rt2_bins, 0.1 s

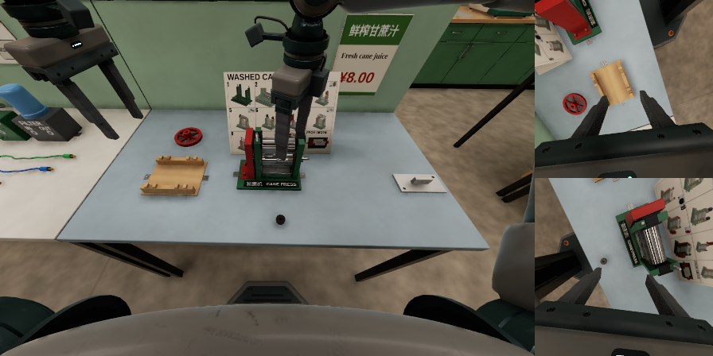R 458 -55 1097, 0 0 -100, 87 -50 0, 97. L 479 334 1129, 0 0 -100, -97 26 0, 69. Base. Head 0 52. Camera 128 4 1379, 61 0 -79, 0 -100 0

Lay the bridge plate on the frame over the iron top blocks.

0 128 128 128 128 128 128 62 128 128 128 128 128 128 117 126 130 126 128 128
